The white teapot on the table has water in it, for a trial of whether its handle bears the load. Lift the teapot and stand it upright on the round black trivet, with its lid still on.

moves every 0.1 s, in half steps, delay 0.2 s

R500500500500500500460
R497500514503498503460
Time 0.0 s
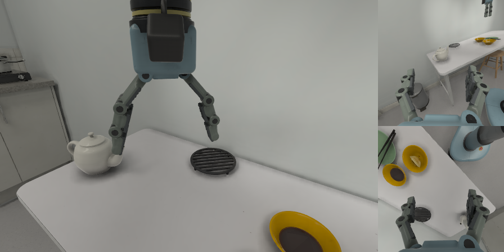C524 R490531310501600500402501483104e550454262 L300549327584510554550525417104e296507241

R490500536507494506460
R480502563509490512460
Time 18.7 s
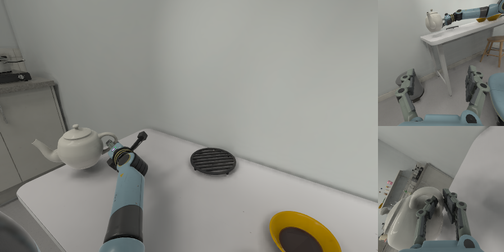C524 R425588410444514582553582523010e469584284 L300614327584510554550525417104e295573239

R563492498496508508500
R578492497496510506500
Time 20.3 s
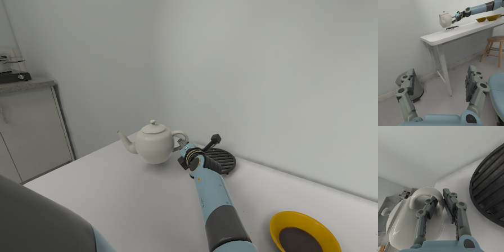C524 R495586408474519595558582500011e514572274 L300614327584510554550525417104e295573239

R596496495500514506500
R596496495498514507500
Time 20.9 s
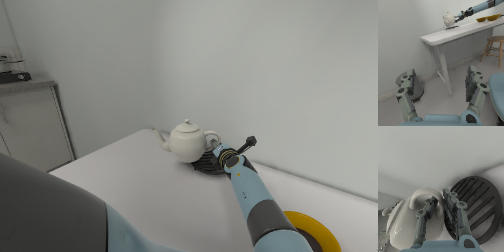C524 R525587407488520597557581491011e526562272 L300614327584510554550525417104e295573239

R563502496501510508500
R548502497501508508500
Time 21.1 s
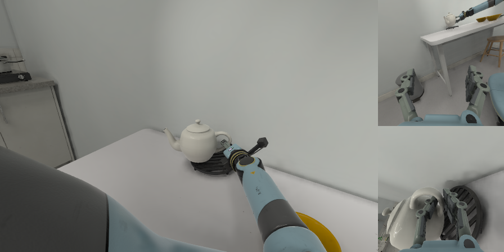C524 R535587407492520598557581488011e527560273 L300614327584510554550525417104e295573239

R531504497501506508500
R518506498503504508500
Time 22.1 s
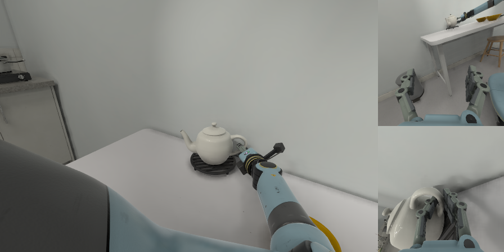C524 R547591406499520598556581484011e527559275 L300614327584510554550525417104e295573239

R497502503
R496504501503500508500
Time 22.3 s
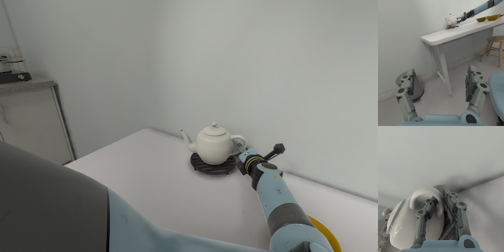C524 R547591406499519598556581485011e527560275 L300614327584510554550525417104e295573239

R496504501501500502500
R496504499500500494500
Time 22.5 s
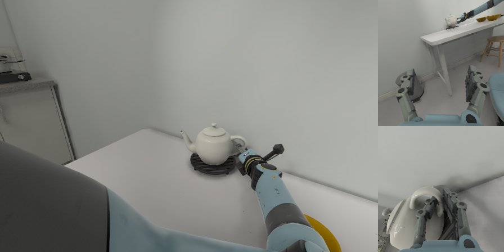C524 R547592407499519598556581485011e526560276 L300614327584510554550525417104e295573239

R499502498498500488500
R499500498498500484500
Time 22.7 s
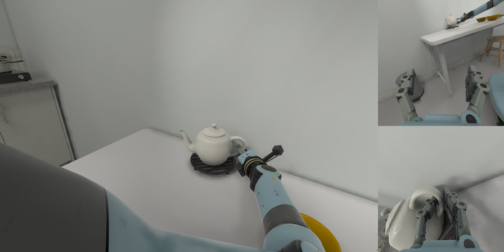C524 R547593407499518598557581486010e525561277 L300614327584510554550525417104e295573239

R499498498497500486500
hold
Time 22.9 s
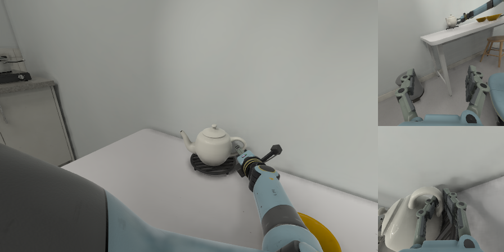C524 R547593407500519598561578485009e525561277 L300614327584510554550525417104e295573239

hold
hold
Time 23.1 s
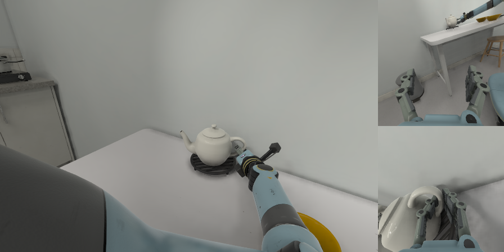C524 R547593407501520598565574484008e525561276 L300614327584510554550525417104e295573239

R499496498503500508500
hold
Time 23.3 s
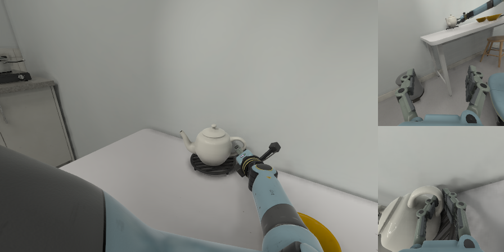C524 R547593407501520598565574484008e525561276 L300614327584510554550525417104e295573239

hold
hold
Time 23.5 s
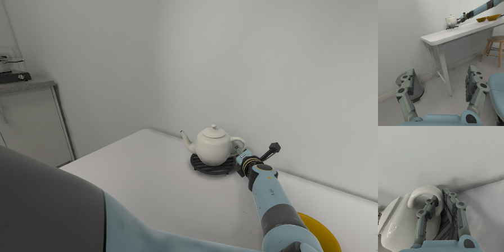C524 R547593407501519598564575484008e525561276 L300614327584510554550525417104e295573239

R499494498503500508500
hold
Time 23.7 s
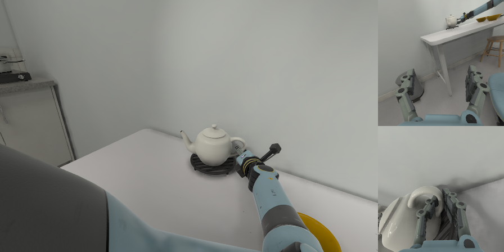C524 R547593407501519598564575485008e525561276 L300614327584510554550525417104e295573239

hold
hold
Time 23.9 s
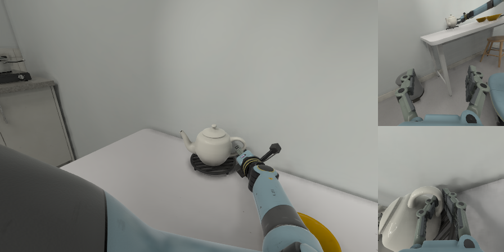C524 R547593407501519598563576485008e525561276 L300614327584510554550525417104e295573239

hold
R499494498503500508500
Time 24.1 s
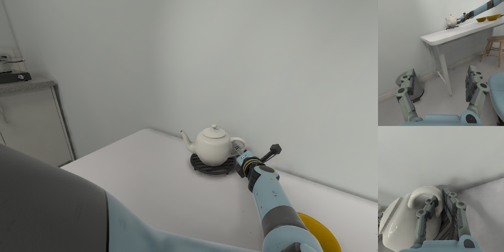C524 R547593407501519598563576485008e525561276 L300614327584510554550525417104e295573239

hold
hold
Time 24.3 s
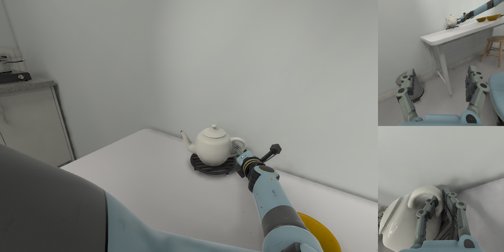C524 R547593407501519598563576485008e525561276 L300614327584510554550525417104e295573239

hold
R500498500499500498520
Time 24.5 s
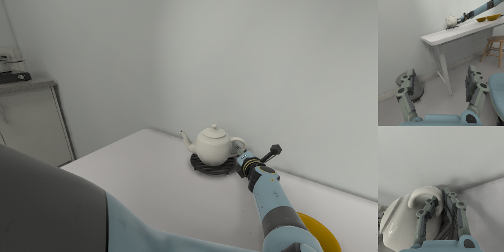C524 R547593407500518598563577486008e525561276 L300614327584510554550525417104e295573239

hold
R499500498
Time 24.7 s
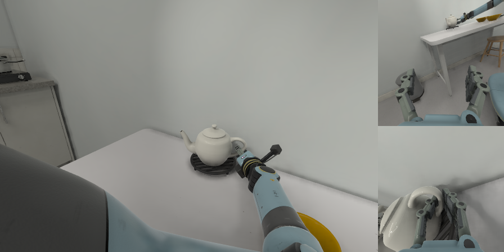C524 R547593407500518598563577486008e525561276 L300614327584510554550525417104e295573239

hold
hold
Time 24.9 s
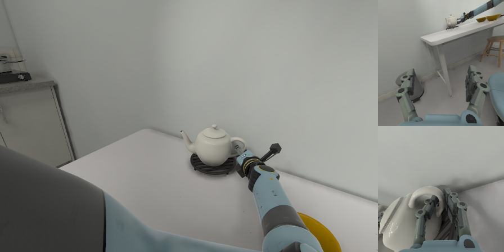C524 R547593407501518598564575485019e525561276 L300614327584510554550525417104e295573239

hold
R500500489500496500500
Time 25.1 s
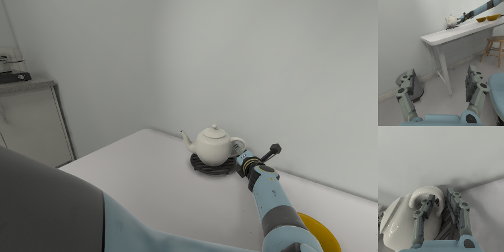C524 R547593407501518598563576485028e525561276 L300614327584510554550525417104e295573239

R501498478497490499500
R500496472497488499500
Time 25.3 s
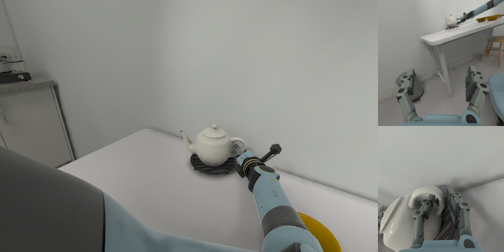C524 R547593407501518598563576485028e525561276 L300614327584510554550525417104e295573239

R500494470500486500500
R499494468500486500500
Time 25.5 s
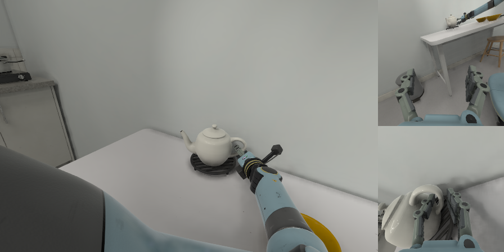C524 R547593405498519598564576487028e527560274 L300614327584510554550525417104e295573239

R500494466498486501500
R500494464498486501500
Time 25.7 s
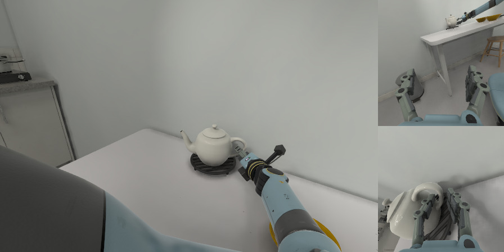C524 R547592402493519598565576490028e529558272 L300614327584510554550525417104e295573239

R501492463498484501500
R500490464498484501500
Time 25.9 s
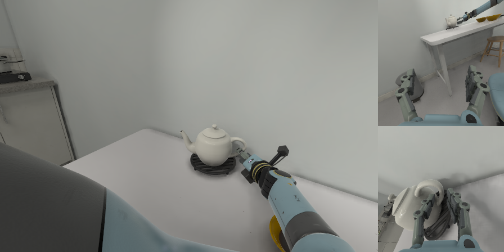C524 R547592397487520597565576493028e534554268 L300614327584510554550525417104e295573239

R500486464501486502534
R500484464501486502500
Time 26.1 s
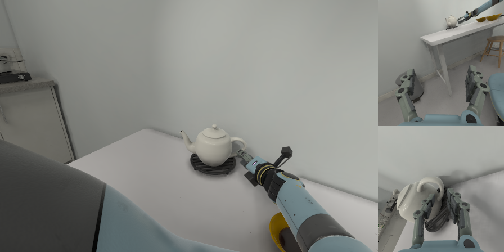C524 R547591394483521596565576495028e535553267 L300614327584510554550525417104e295573239

R500482464501486504500
R501480468505488507500
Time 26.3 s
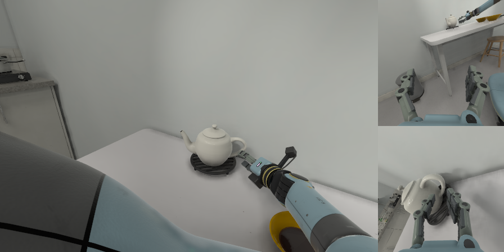C524 R546590391478521595565576498030e538549265 L300614327584510554550525417104e295573239

R501480474507492508500
R501486485504494505500
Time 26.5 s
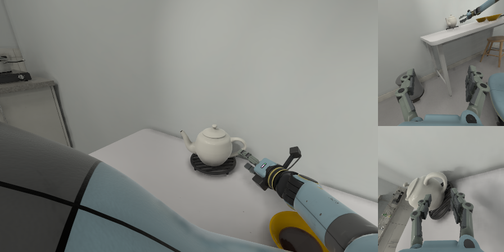C524 R546588386472520594564577503059e541544262 L300614327584510554550525417104e295573239

hold
hold
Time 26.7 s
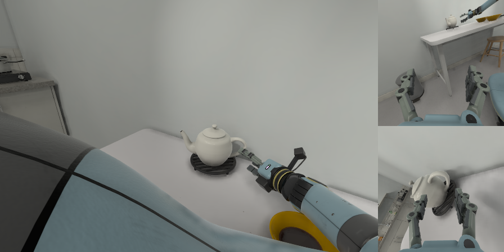C524 R547586384470517594562578506062e542542261 L300614327584510554550525417104e295573239

hold
hold
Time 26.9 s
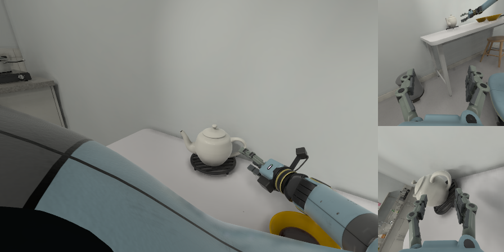C524 R547585383468517593561579507062e542542261 L300614327584510554550525417104e295573239

hold
hold
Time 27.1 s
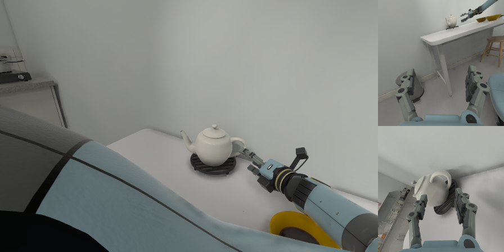C524 R547585383468517593561579507062e542542261 L300614327584510554550525417104e295573239

hold
hold
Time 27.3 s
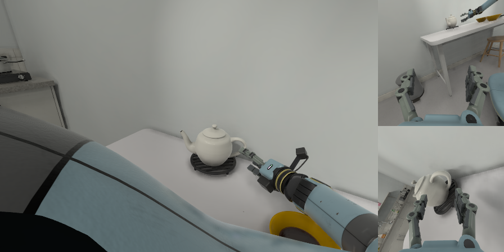C524 R547585383468517593561579507062e542542261 L300614327584510554550525417104e295573239

hold
hold
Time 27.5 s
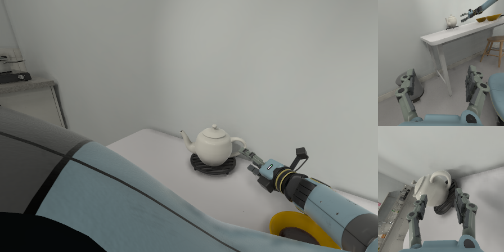C524 R547585383468517593561579507062e542542261 L300614327584510554550525417104e295573239

hold
hold
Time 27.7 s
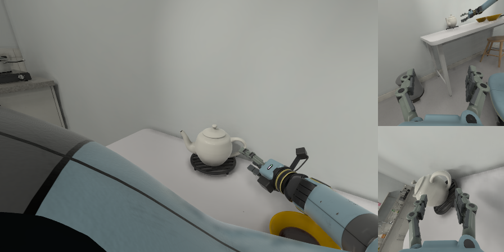C524 R547585383468517593561579507062e542542261 L300614327584510554550525417104e295573239

done
